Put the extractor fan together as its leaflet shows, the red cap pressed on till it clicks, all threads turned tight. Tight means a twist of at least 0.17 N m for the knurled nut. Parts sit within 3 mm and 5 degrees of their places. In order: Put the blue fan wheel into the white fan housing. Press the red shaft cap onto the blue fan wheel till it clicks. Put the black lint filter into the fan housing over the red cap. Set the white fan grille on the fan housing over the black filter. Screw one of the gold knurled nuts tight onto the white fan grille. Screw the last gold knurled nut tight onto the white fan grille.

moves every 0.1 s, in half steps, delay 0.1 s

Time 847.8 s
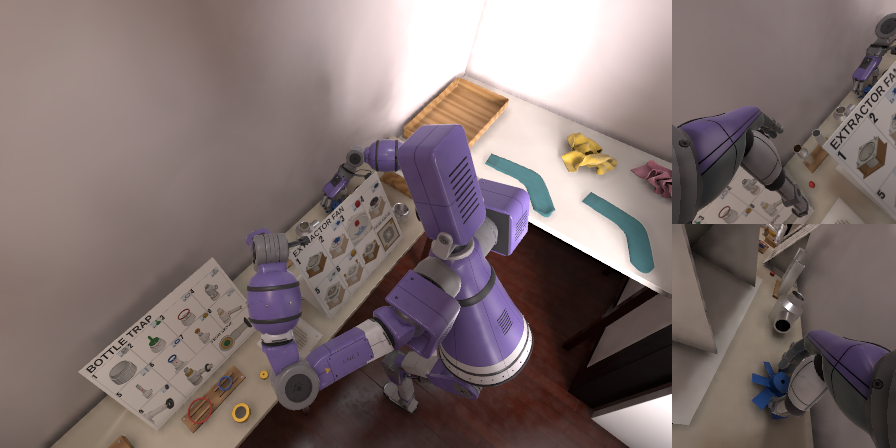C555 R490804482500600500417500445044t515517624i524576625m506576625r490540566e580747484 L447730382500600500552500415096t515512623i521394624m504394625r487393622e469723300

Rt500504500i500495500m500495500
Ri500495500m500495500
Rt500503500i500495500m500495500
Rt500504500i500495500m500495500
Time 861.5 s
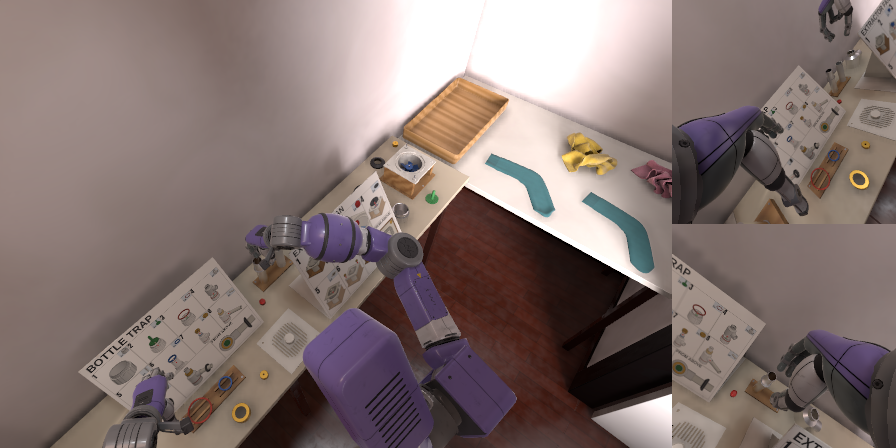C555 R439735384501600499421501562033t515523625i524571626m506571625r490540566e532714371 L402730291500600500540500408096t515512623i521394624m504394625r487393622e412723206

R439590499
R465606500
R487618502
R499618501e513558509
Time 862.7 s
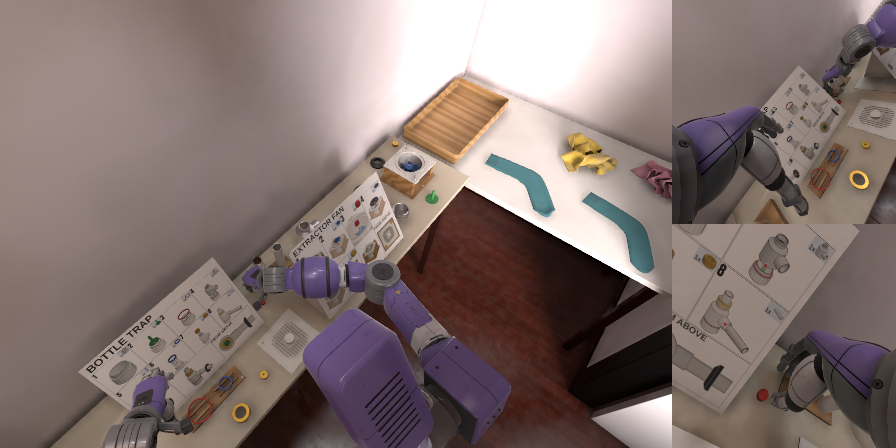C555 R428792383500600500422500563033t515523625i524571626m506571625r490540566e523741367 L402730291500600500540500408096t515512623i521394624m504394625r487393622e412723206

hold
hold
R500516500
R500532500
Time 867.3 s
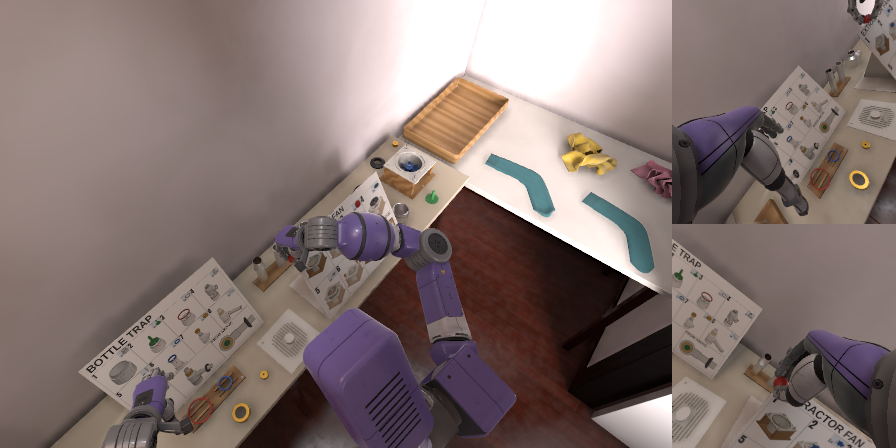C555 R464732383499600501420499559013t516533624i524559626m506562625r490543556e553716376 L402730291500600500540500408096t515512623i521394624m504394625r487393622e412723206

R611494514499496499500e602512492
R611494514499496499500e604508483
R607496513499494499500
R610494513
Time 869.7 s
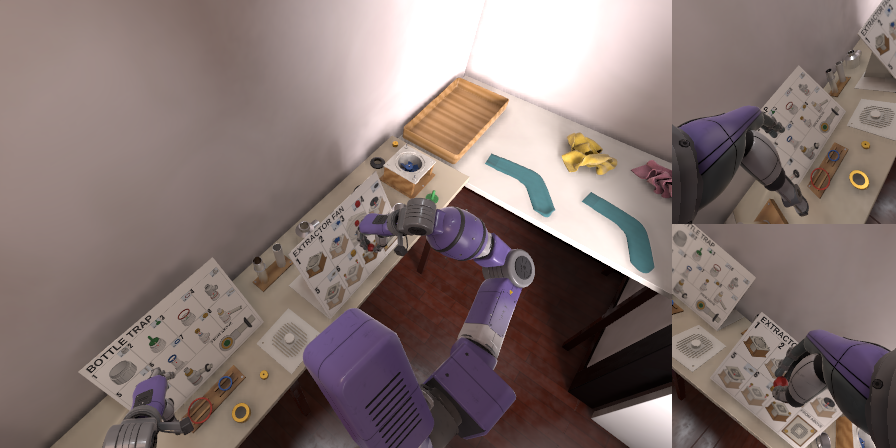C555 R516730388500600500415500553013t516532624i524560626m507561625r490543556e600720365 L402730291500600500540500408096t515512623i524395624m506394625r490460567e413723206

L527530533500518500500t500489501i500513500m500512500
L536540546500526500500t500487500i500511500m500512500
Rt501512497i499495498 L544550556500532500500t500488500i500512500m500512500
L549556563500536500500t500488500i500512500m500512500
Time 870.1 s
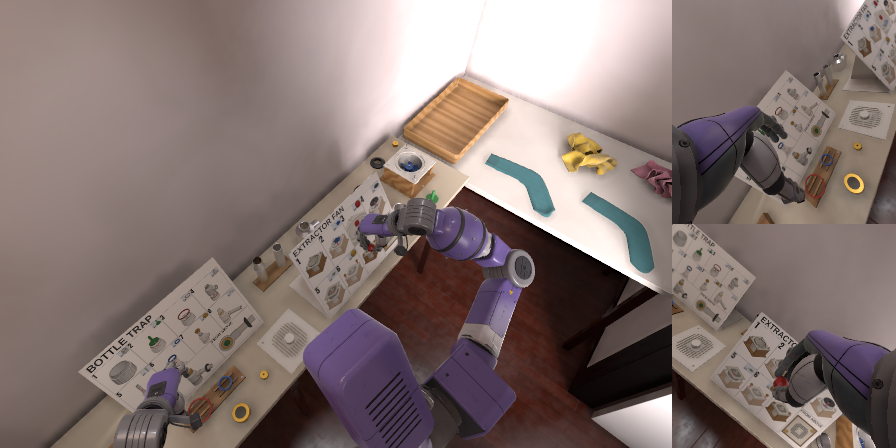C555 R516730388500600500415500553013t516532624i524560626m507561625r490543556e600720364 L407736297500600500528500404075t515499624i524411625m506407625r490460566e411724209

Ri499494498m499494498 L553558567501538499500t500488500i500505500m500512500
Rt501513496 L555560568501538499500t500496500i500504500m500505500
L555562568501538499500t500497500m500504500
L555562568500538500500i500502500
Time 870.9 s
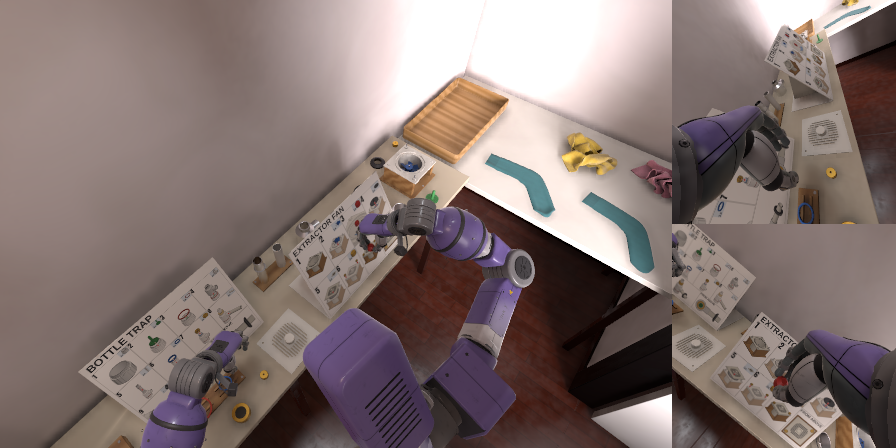C555 R516730388500600500415500553013t516533624i524560625m506562625r490543556e600720365 L429760325500600499474499403040t515480624i523426625m506425625r490460565e407737234

L553558567500538500500t500501500
L555560568500538500500
L553560567500538500500
L555562568501538499500
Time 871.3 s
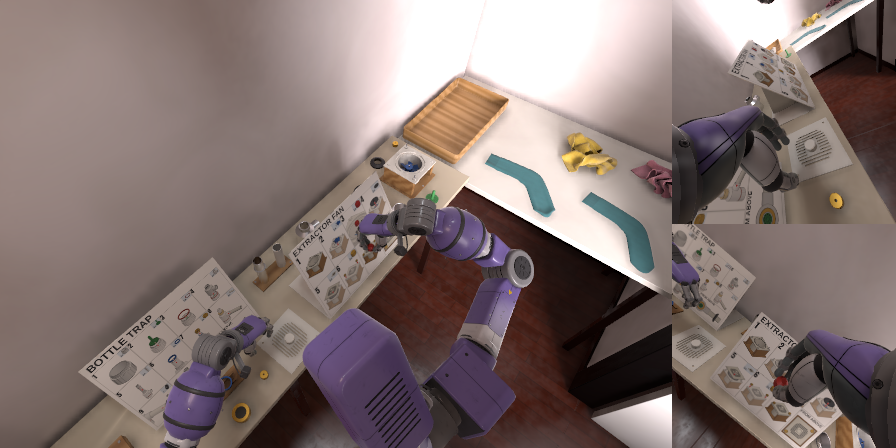C555 R516730388500600500415500553013t516533624i525559625m506562625r490543556e600720365 L439772338500600499450499414045t515483624i524423625m506424625r490460566e410744250

L550558564503536500500
L544556553501530501500
L530550538501522501500
L515544519e514512521
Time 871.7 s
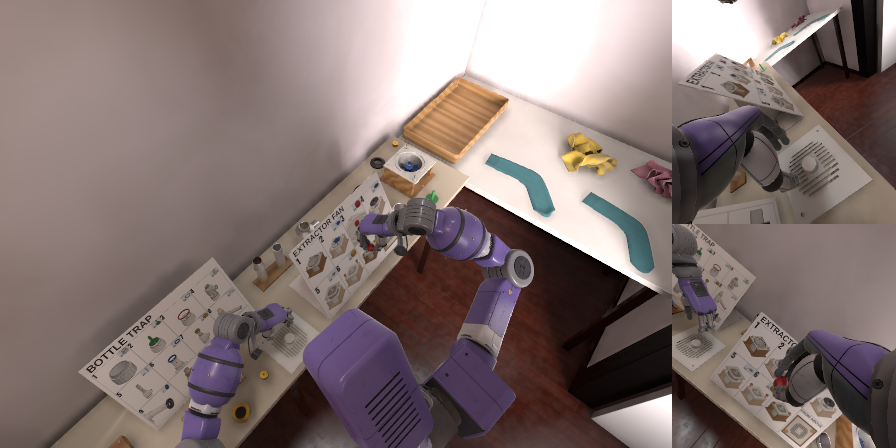C555 R516730389500600500415500553013t516533624i525559625m506562625r490543556e600720365 L450784351500600500429500429045t515483624i524423625m506424625r490460566e417750265

L503532506
L500514500
L500504500500500500500
hold
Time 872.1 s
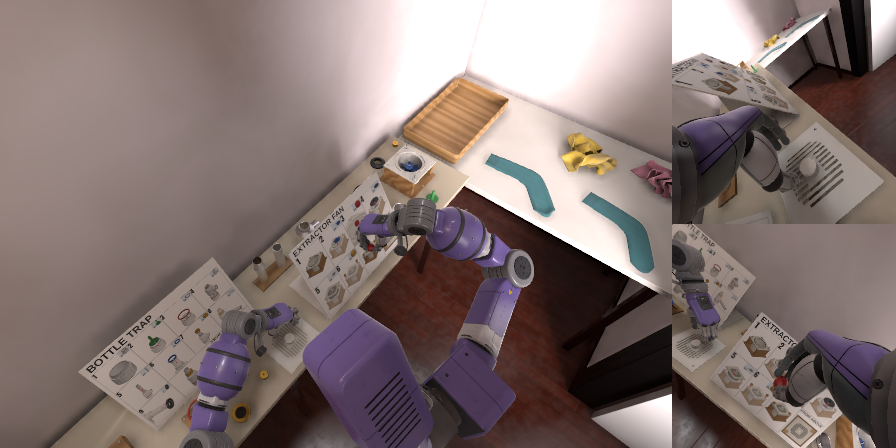C555 R516730388500600500415500553013t516533624i525559625m506562625r490543556e600720365 L452791353500600500426500433045t515483624i524423625m506424625r490460566e419752268

hold
L503514494
L507530490
L509546487
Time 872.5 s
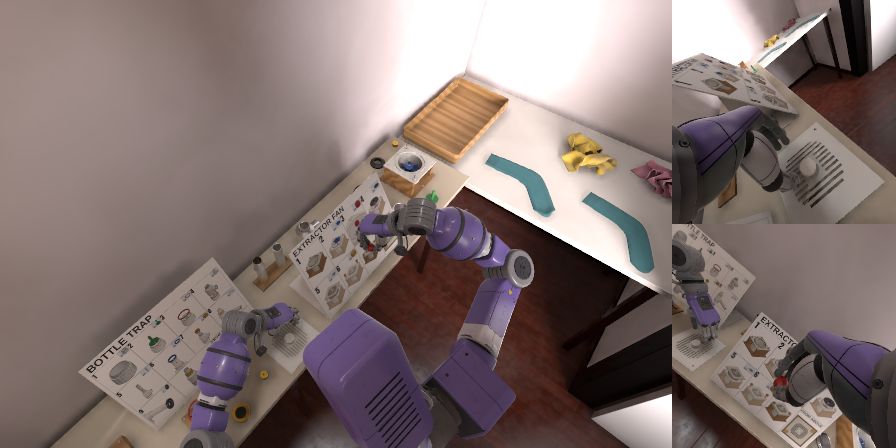C555 R516730388500600500415500553013t516533624i525559625m506562625r490543556e600720365 L452792353500600500426500433045t515483624i524423625m506424625r490460566e419752268

L511550488
L507548490
L504538496
L500528500
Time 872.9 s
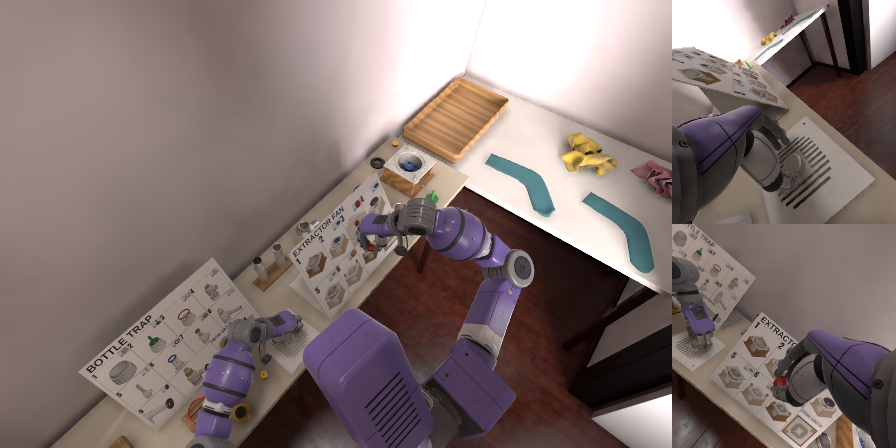C555 R516730388500600500415500553013t516533624i525559625m506562625r490543556e600720365 L454801351500600500426500433045t515483624i524423625m506424625r490460566e420758265

L500524500
L500514500
hold
hold
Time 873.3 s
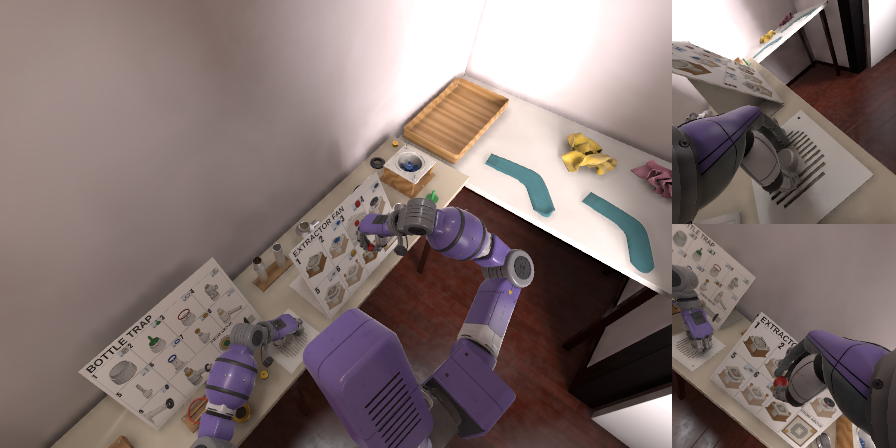C555 R516730388500600500415500553013t516533624i525559625m506562625r490543556e600720365 L454806351500600500426500433045t515483624i524423625m506424625r490460566e421760265

Lt500497500i500502500m500503500
Lt500495500i500505500m500505500
Lt500495500
Lt500496500i500505500m501505500
Lt500496500i500504500m501505500
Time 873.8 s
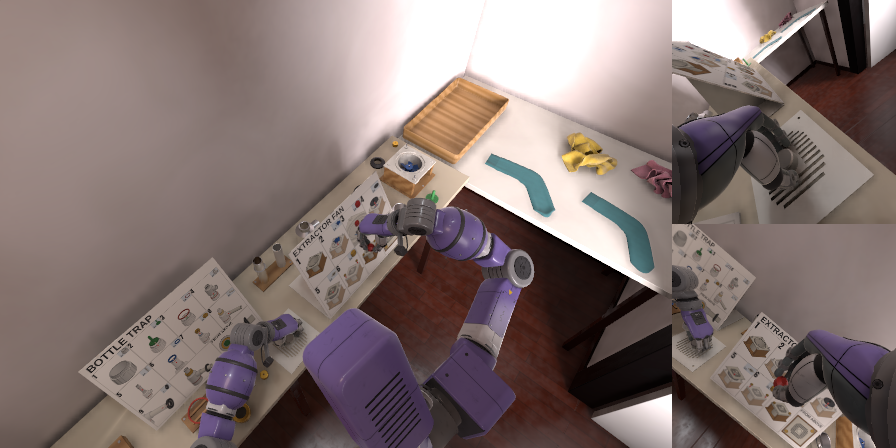C555 R516730388500600500415500553013t516533624i525559625m506562625r490543556e600720365 L454806351500600500426500433036t515479624i524428625m506428625r490460566e421760265

Li500504500m500505500
Lt500496500i500505500m500505500
Lt500501500m500505500
Li500505500m500500499
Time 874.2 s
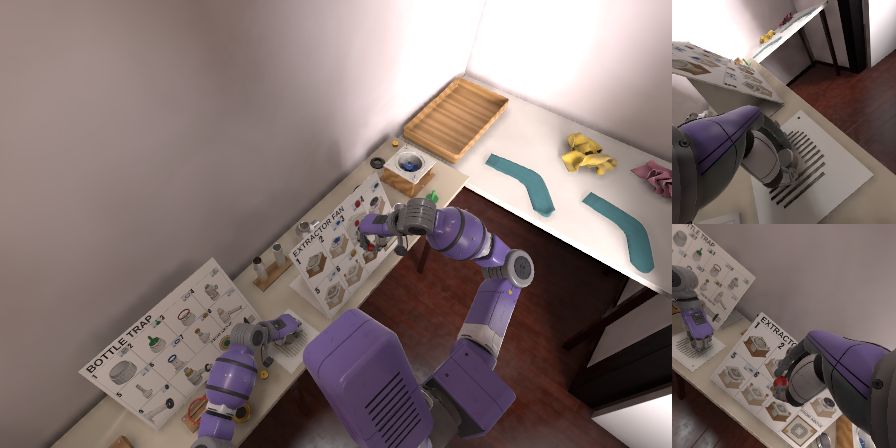C555 R516730388500600500415500553013t516533624i525559625m506562625r490543556e600720365 L454806351500600500426500433028t515476624i524433625m506433626r490460566e421760265

Li500505500
Li500505500m500499500
Lt500496500i500501500m500502500
Lt501491498i499502499m500504499r500500498
Li499501499r500500497
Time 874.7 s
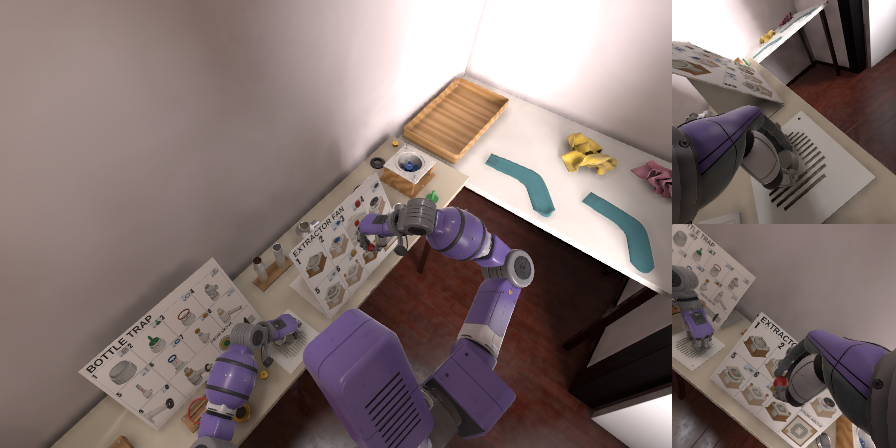C555 R516730388500600500415500553013t516533624i525559625m506562625r490543556e600720365 L454806351500600500426500433028t515478625i524437626m507434625r490460566e421760265

L500498500i499503499
L500480500t500492499i499504499m500504499r500500497
L497456497t500491499i499505499r500500497
L488434486501492501500
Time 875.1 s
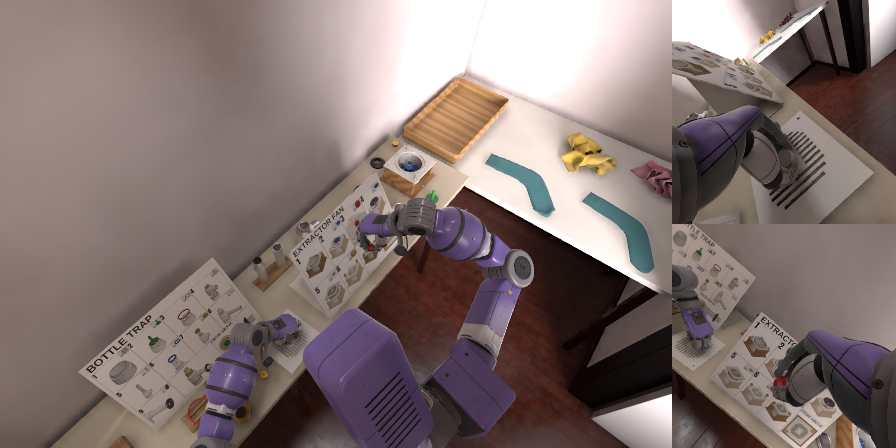C555 R516730388500600500415500553013t516533624i525559625m506562625r490543556e600720365 L454805351500600500426500433026t515476624i523436625m507434625r490460563e420759265

L473420470500482500500i500505498r500500497
L459420453500472500500t501490498i500506498m499505498e463458440
L447420439500464500500t501488497m499506498r500499497
L444426434500460500500t501486496i499506498m500507497
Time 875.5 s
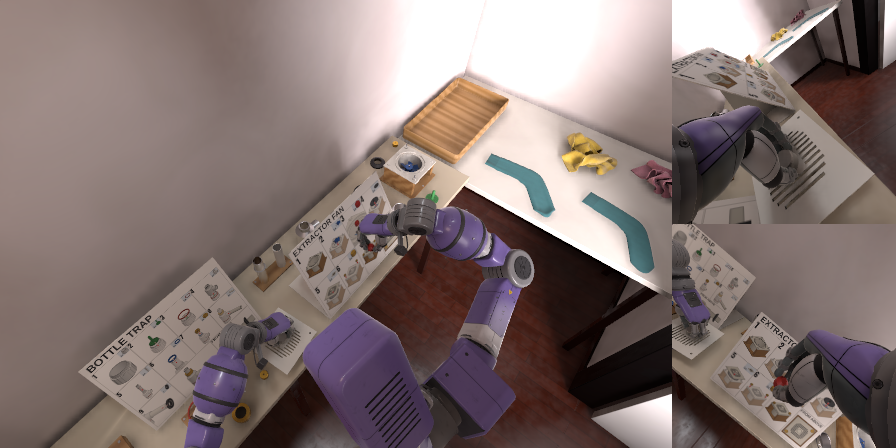C555 R516730389500600500415500553013t516533624i525559625m506562625r490543556e600720365 L449790345500600500434500425025t515476624i524437625m506434625r490460559e415753258

L440424432499460499500t501487497r500499498
L441426434499460499500r500499498
L441426434499460499500
L443424432500460500500
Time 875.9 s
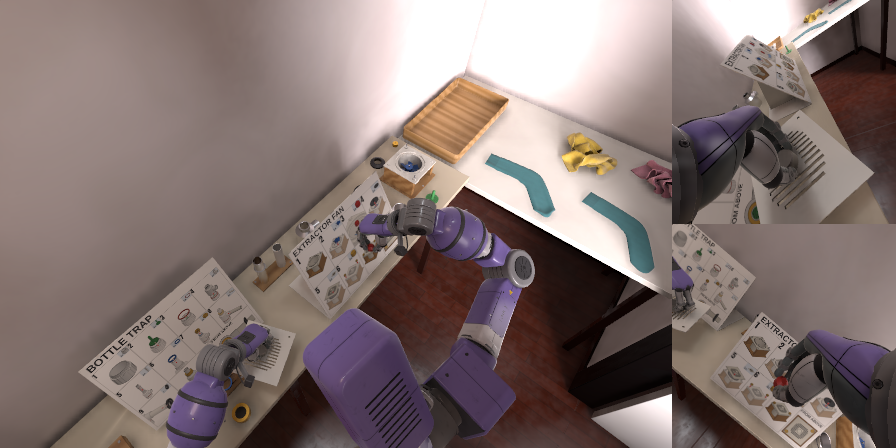C555 R516730388500600500415500553013t516533624i525559625m506562625r490543556e600720365 L437775331500600500458500409024t515475624i524437625m507435625r490458557e409744241

Rt500513496i498493497 L443426432500462500500
L443424432500460500500
L443426432499460499500
L441426434497460500500
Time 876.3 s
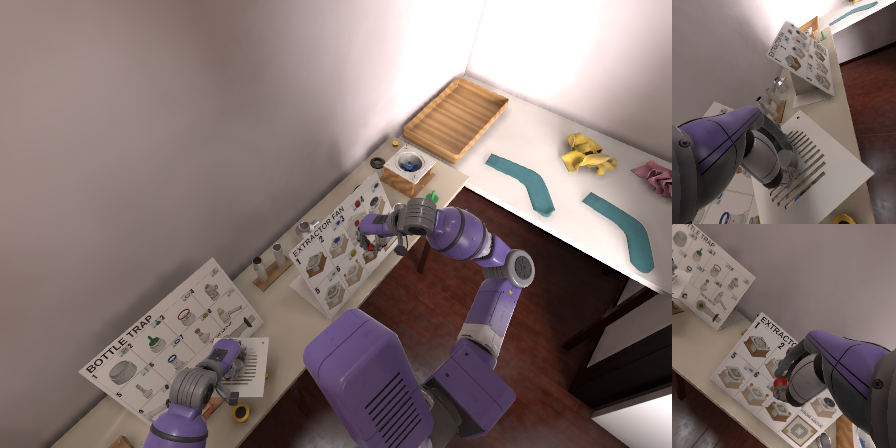C555 R516730388500600500415500553012t515533624i524559625m506562625r490543556e600720365 L425759317500600501486501401024t515475624i524437625m507435625r490458556e408736224

L443426435497460500500e508460446
L441424434500460500500e513460444
L444426434500462500500
L447430439500464500500
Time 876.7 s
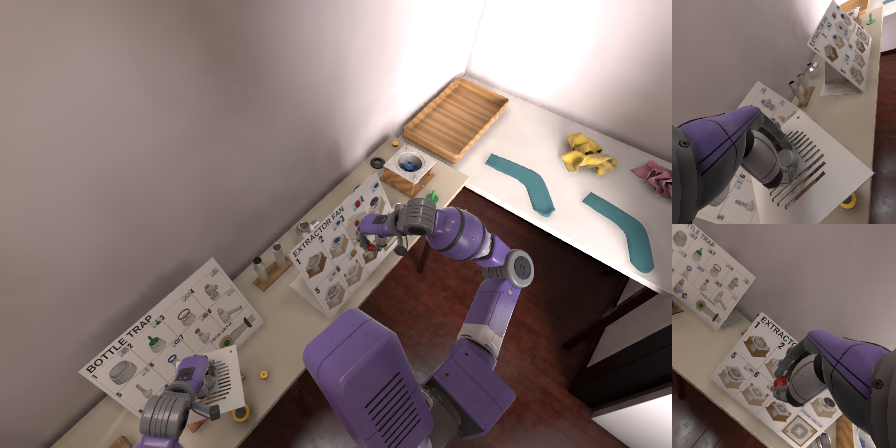C555 R516730388500600500415500553012t515533624i524559625m506562625r490543556e600721365 L413744304500600500515500401024t515475624i524437625m507435625r490458556e410728212

L453442447497468500500
L465458461497476500500
L477470474500484500500
Rt502514496 L488484486500492500500
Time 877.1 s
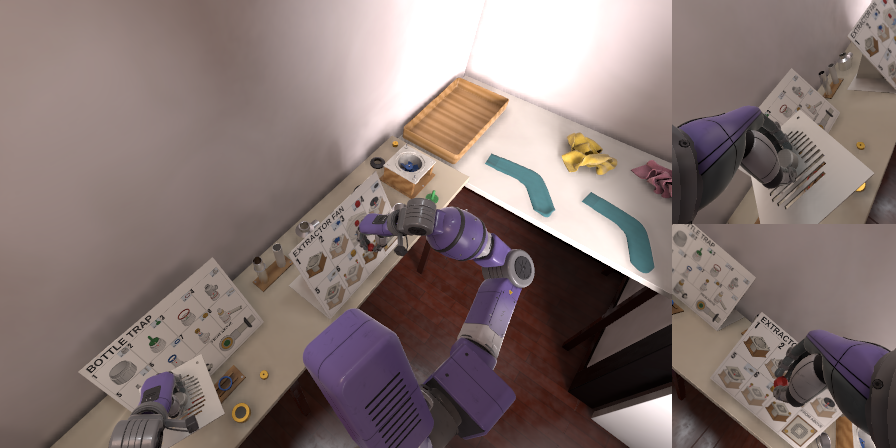C555 R516730388500600500415500553012t515533624i524559625m506562625r490543556e600720365 L404732292500600500536500407024t515475624i524437625m507435625r490458556e412724207

hold
hold
hold
hold
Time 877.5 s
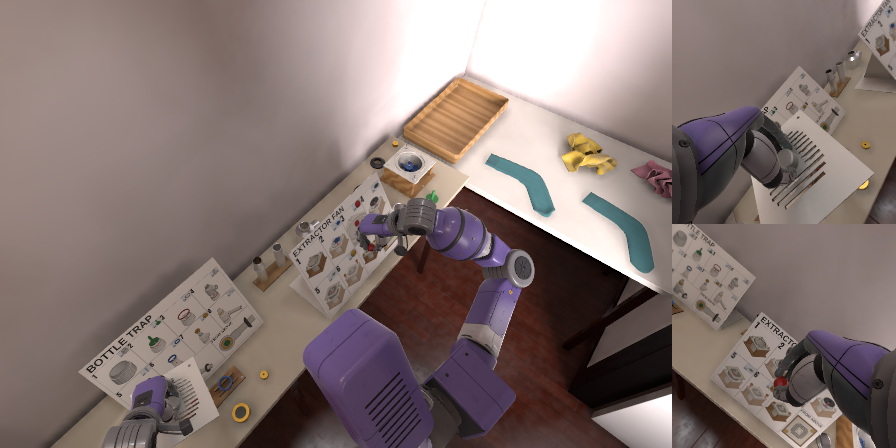C555 R516730388500600500415500553012t515533624i524559625m506562625r490543556e600720365 L402730291500600500540500408024t515475624i524437625m507435625r490458556e412723206

hold
B500499500
B501497500
B502495500
B502492500
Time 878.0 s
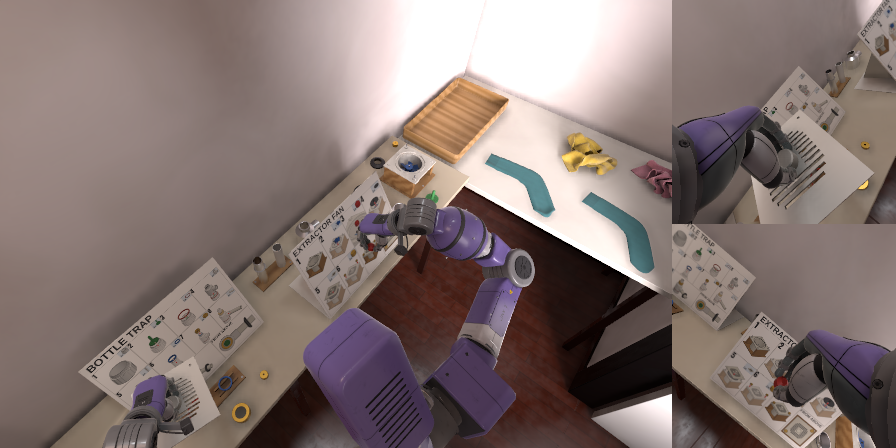C555 R517730389500600500415500553012t515533624i524559625m506562625r490543556e600720365 L403730291500600500540500408024t515475624i524437625m507435625r490458556e413723207

B503490500
B503488500
B504487500
B504484501
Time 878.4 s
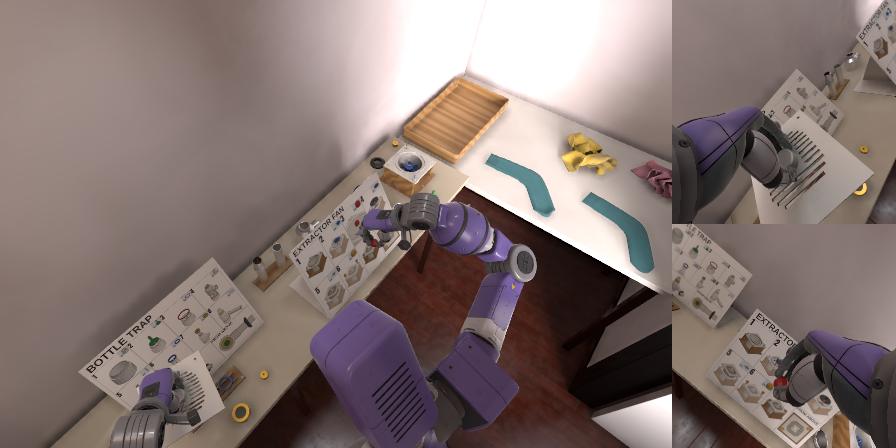C555 R519730393500600500415500553012t515533624i524559625m506562625r490543556e602720368 L405730295500600500540500408024t515475624i524437625m507435625r490458556e415723210

B505482501
B506480500
L501498501 B506479500
B507476500
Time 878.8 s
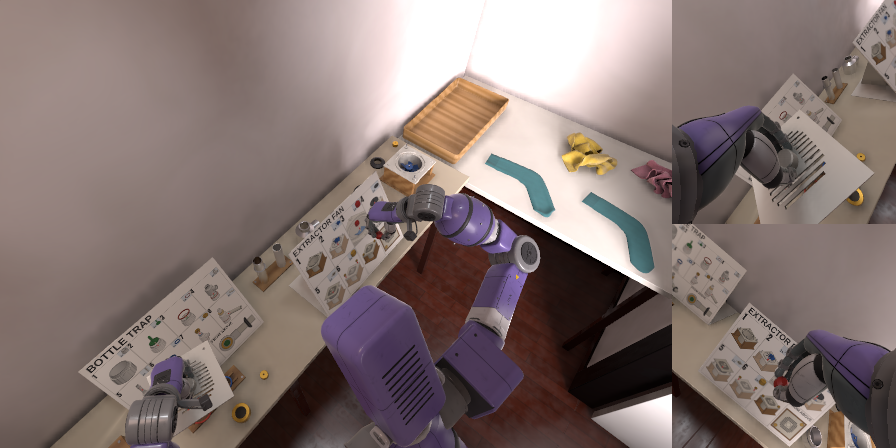C555 R523730399500600500415500553012t515533624i524559625m506562625r490543556e606720375 L410730301500600500540500408024t515475624i524437625m507435625r490458556e419723216

B507475501
B508473501
B508471501
B508469500
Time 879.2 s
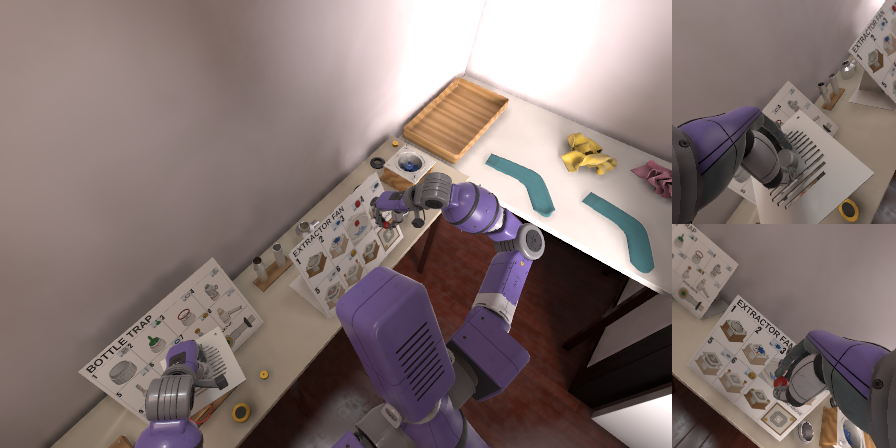C555 R529730408500600500415500553012t515533624i524559625m506562625r490543556e612720384 L415730310500600500540500408024t515475624i524437625m507435625r490458556e425723225

Rt503514496m500492497 B509468500
B509467500
B510466501
Lt502487497m499506498r500499500 B510464501
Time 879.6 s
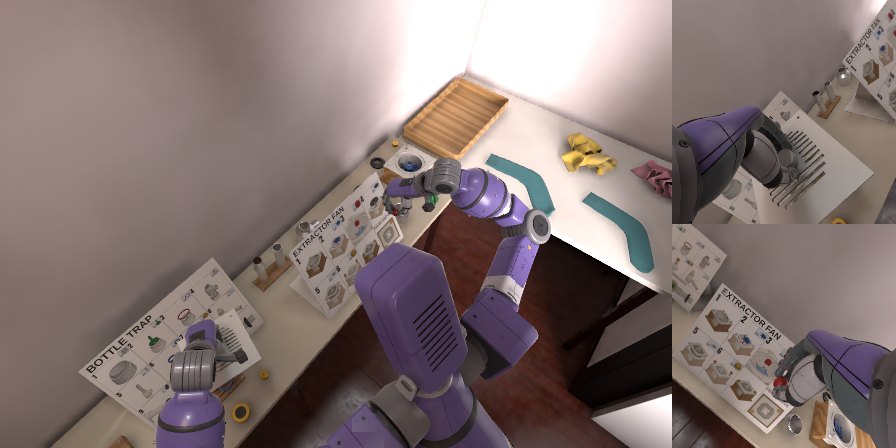C555 R537730420500600500415500553013t516532624i524559625m506561625r490543556e619720395 L423730322500600500540500408024t515475624i524437625m507435625r490458556e432723236

B510463501
B511461500
B511461500
B512460501
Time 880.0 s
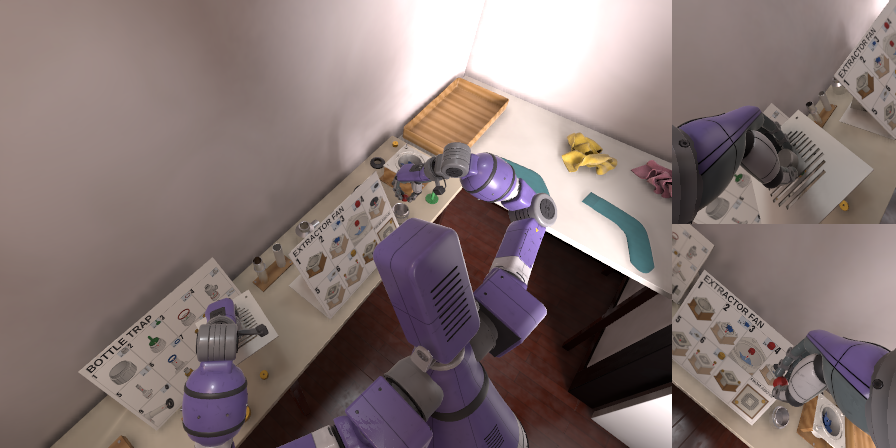C555 R545730433500600500415500553013t516532624i524559625m506561625r490543556e628720408 L432729335500600500540500408024t516475624i524437625m506435625r490457556e441723249

B512459501
B511459501
B511458500
B512458501
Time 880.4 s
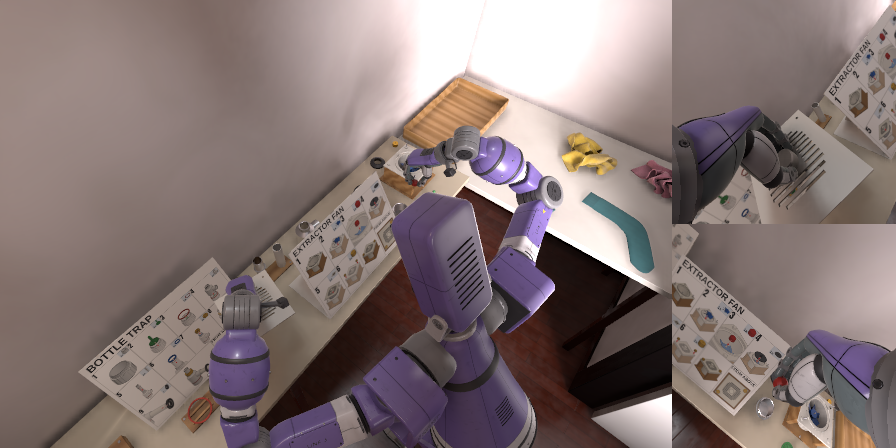C555 R554730448500600500415500553013t516532624i524559625m506561625r490543556e637720423 L441730349500600500540500409024t516475624i524437625m506435625r490457556e451723263

B513457501
B512457501
B512456500
B512456501
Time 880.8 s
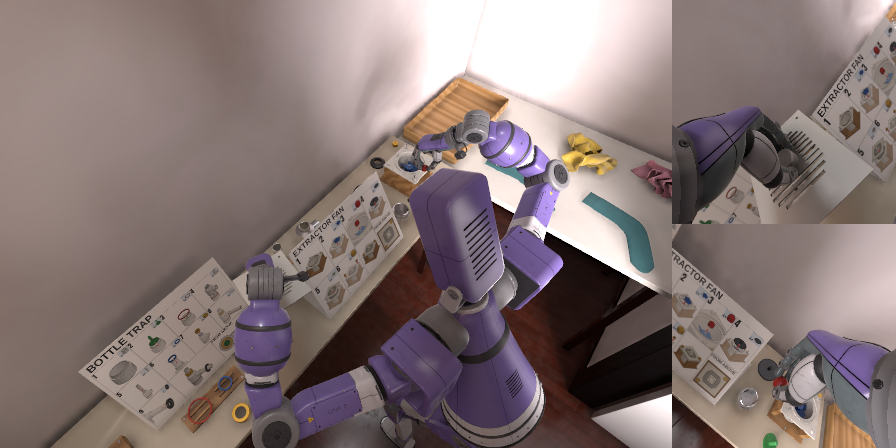C555 R564730463500600500415500552013t516532624i524559625m506561625r490543556e647720438 L451730364500600500541500409024t516475624i524437625m506435625r490457556e461723278

Rt500514495i498494498m500493497 Lt500487497 B512458501
B512458501
B512457500
B512457501
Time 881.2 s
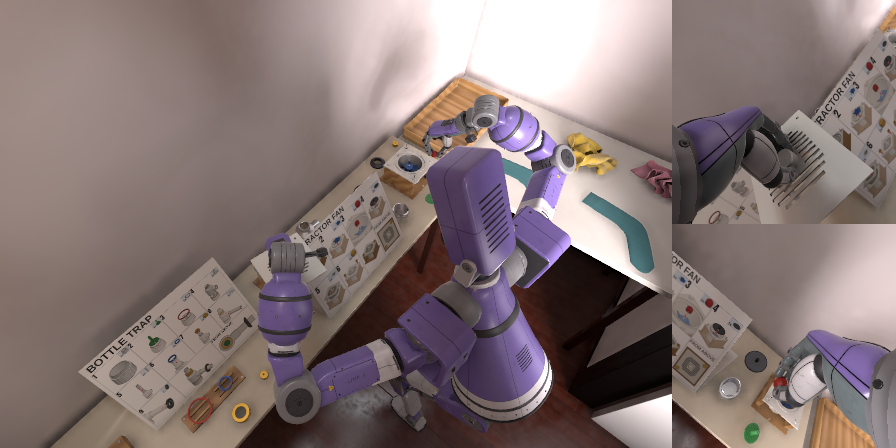C555 R574730478500600500415500552013t515532624i524559625m506561625r490543556e656720454 L461730379500600500541500409024t515475624i524437625m506435625r490457556e471723293

B511459501
B511460501
B511460500
B511461500
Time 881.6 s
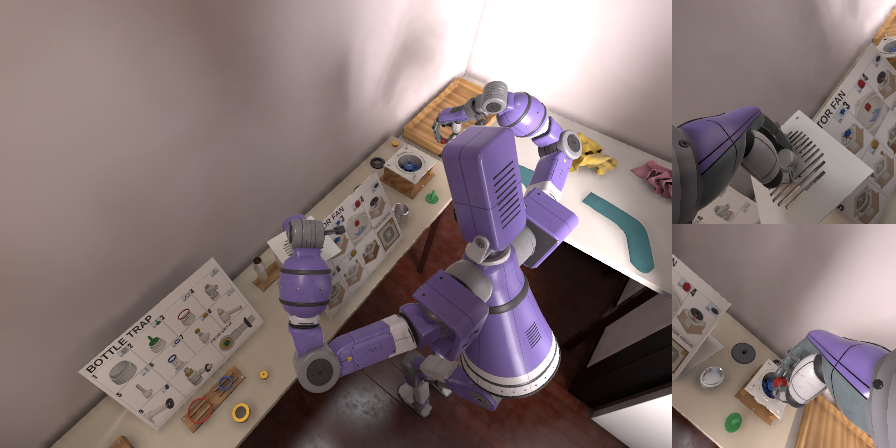C555 R583730493500600500415500552013t515532624i523559625m506561625r490543556e666720469 L471730394500600500541500409024t515475624i524437625m506435625r490457556e481723308

B511462501
B511464501
B510465501
B510466500
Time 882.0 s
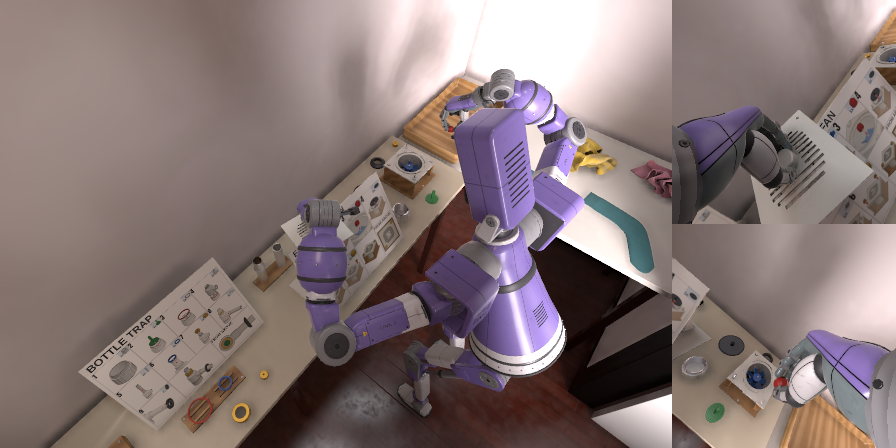C555 R592730507500600500415500552013t515532624i523559625m506561625r490543556e675720483 L480730407500600500541500409024t515475624i524437625m506435625r490457556e490723322

B509467500
B509469500
B508470501
B508472501
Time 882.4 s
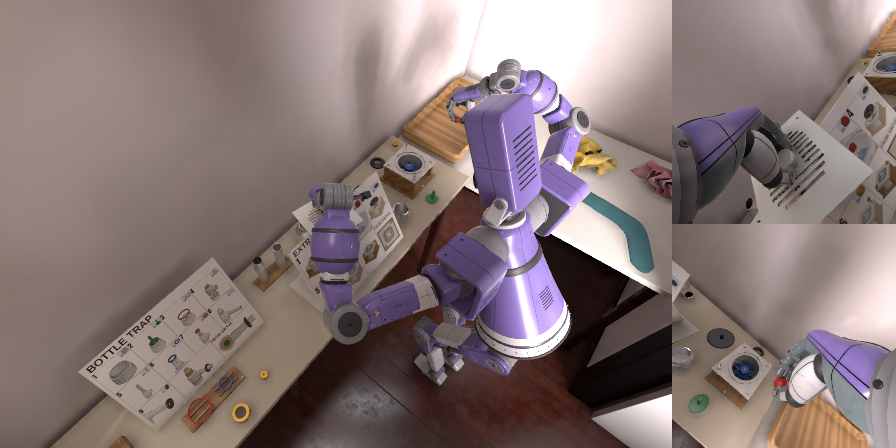C555 R599730519500600500415500552013t515532624i523559625m506561625r490543556e682720495 L487729419500600500541500409024t515475624i524437625m506435625r490457556e497723334

B507473501
B507475500
B507477500
B506479500
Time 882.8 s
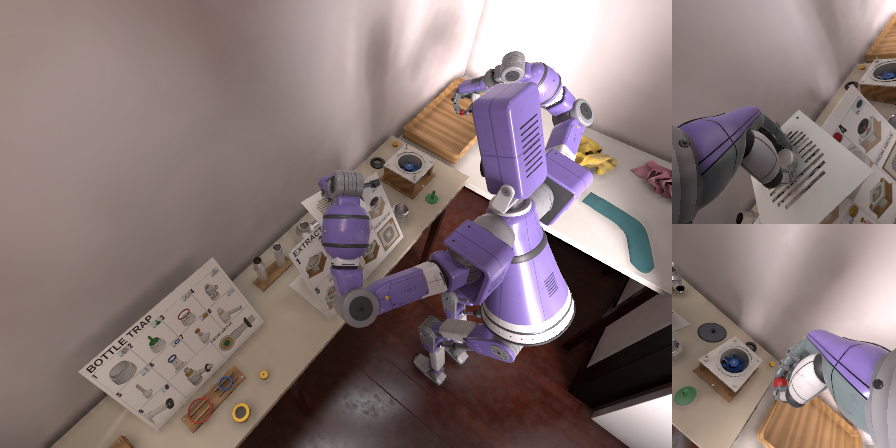C555 R605730528500600500414500552013t515532624i523559625m506561625r490543556e688720505 L493729428500600500541500409024t515475624i524437625m506435625r490457556e504723343

B505481501
B505483501
Lt499487497m501505498 B504485500
B504487500
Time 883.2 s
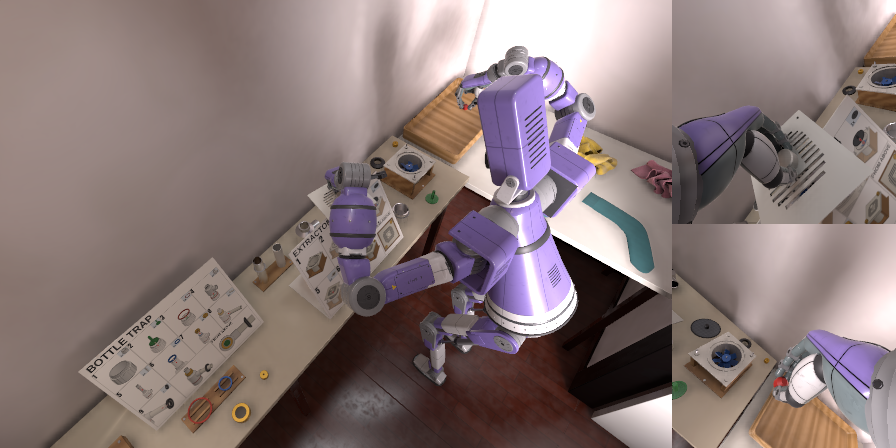C555 R609730535500600500414500552013t515532624i523559625m506561625r490543556e693720512 L497729435500600500542500409024t515475624i524437625m506435625r490457556e508723350

B503489500
B503491500
B502494500
Lt502487497 B501496500
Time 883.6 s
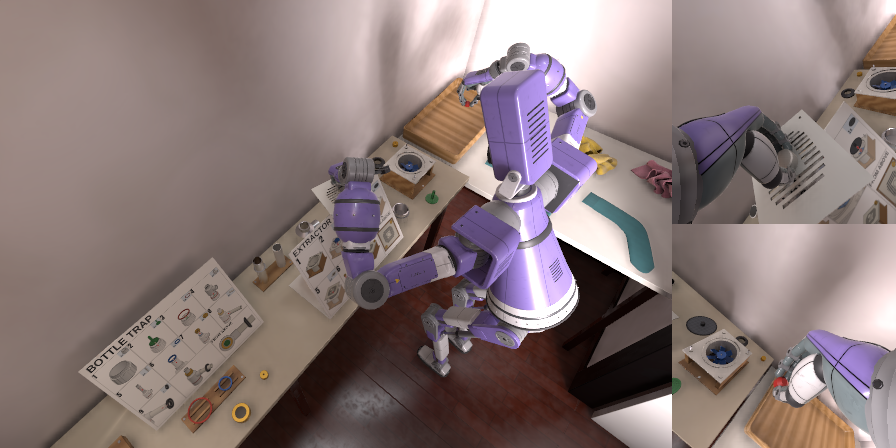C555 R612730539500600500414500552013t515532624i523559625m506561625r490543556e695720516 L500729439500600500542500409024t513475624i524437625m507434625r490457556e511723354

hold
hold
hold
hold
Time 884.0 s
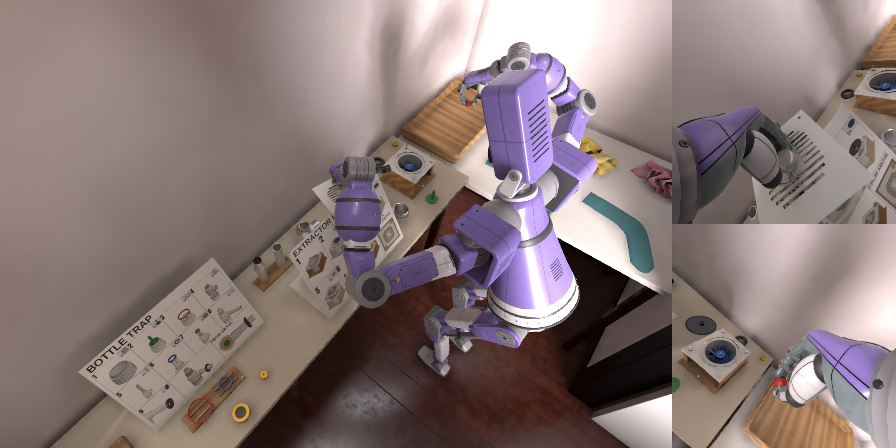C555 R612730539500600500414500552013t515532624i523559625m506561625r490543556e696720517 L500729439500600500542500409025t514475624i524437625m507434625r490457556e512723355

hold
R487514496
R471528490
R454546482 Lt503487497i498507498m499506498
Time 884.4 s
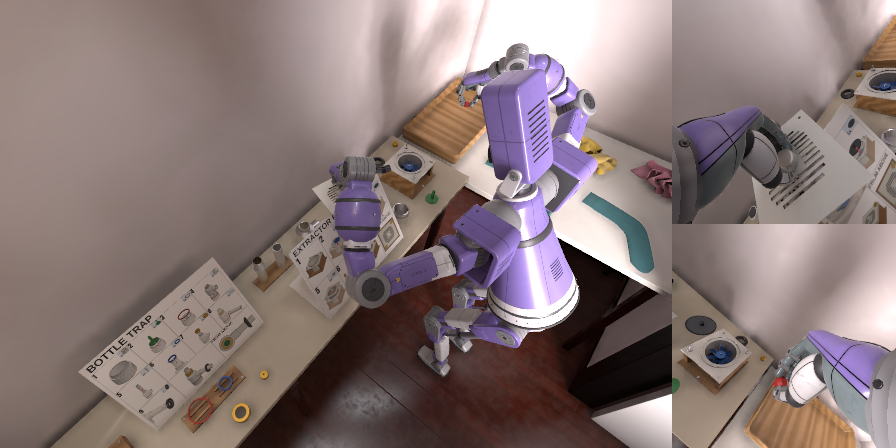C555 R610731538500600500414500552013t515532624i523559625m506561625r490543556e696720517 L500729439500600500542500409025t514475624i524437625m507434625r490457556e512723355

R441558478500502500500t501514496i500495499
R431568474
R425574471500502500500
R424578470500502500500
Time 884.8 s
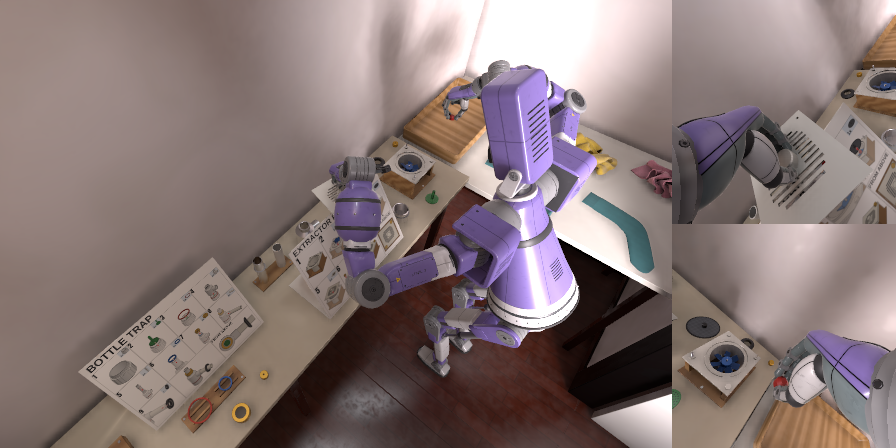C555 R598744534500600500415500552013t515533624i525559626m506562625r490543556e690723521 L500729439500600500542500409025t515475624i523437625m506435625r490457556e512723355

R425574471
R424574470500502500500e437524520
R423576469
R423576471501502501500
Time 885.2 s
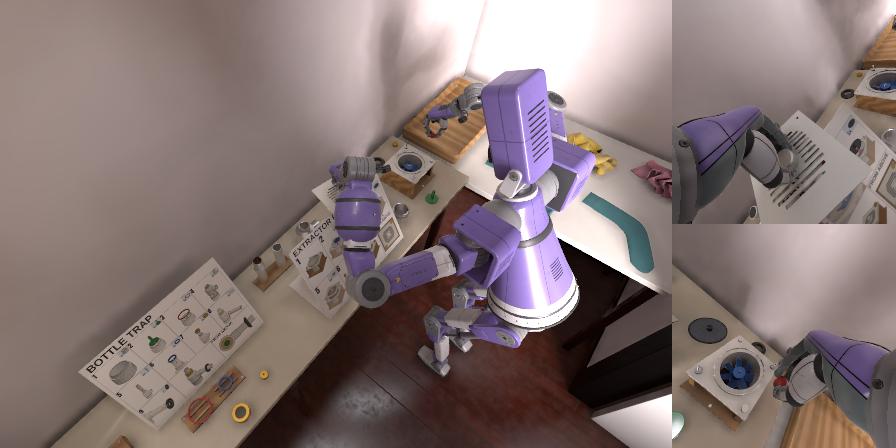C555 R582759528501600500416501554013t515533624i525559626m506562625r490543556e677728525 L500729439500600500542500409025t515475624i523437625m506435625r490457556e512723355

R427576473
R438572475
R453568480500502500500
R476554491
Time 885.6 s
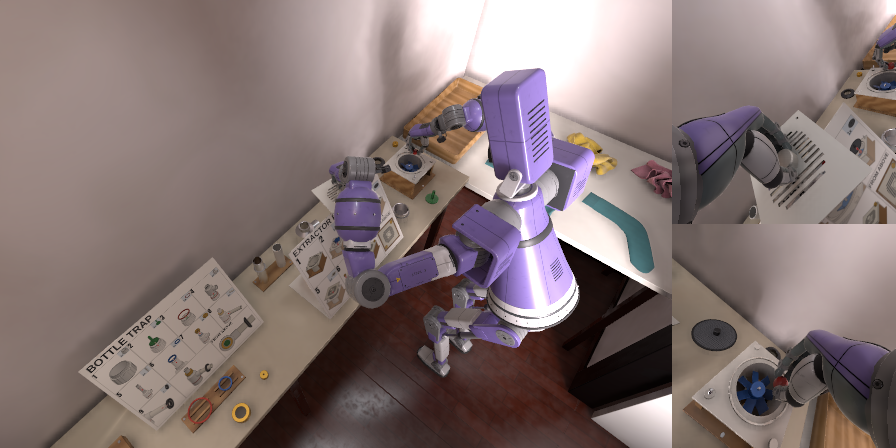C555 R568775522500600500416500554013t515533624i525559626m506562625r490543556e663736527 L500730439500600500542500409025t515475624i523437625m506435625r490457556e512723355

R491540497 Lt500487497
R501522501
hold
R500500500
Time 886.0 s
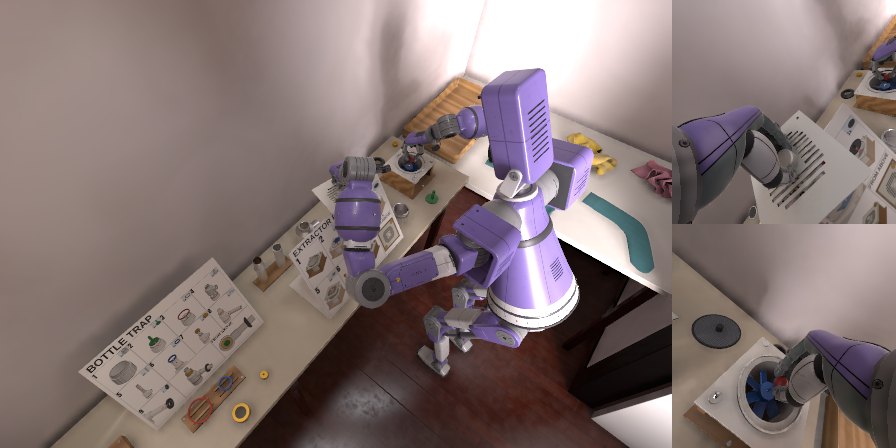C555 R566782521500600500416500555013t515533624i525559626m506562625r490543556e660740527 L500729439500600500542500409024t515475624i523437625m506435625r490457556e512723355

Re503492503
hold
hold
R500514500
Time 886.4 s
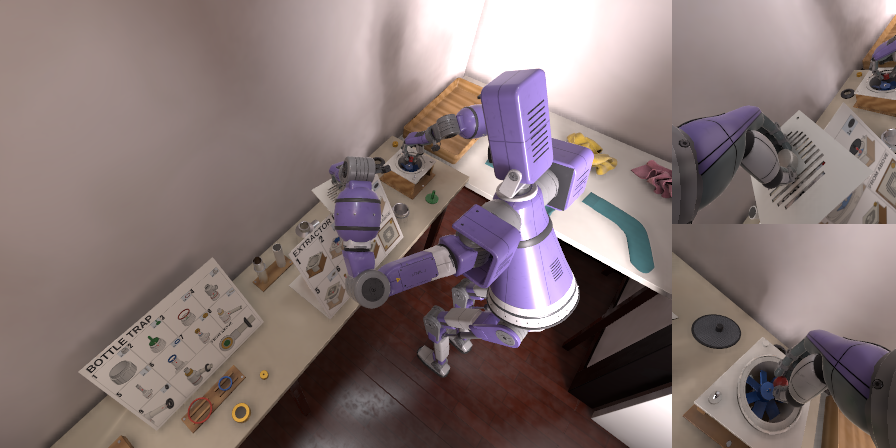C555 R566782521500600500416500555013t515533624i525559626m506562625r490543556e660739527 L500730439500600500542500409024t515475624i523437625m506435625r490457556e512723355

R500526500
R501532499
R500526500
R500524500
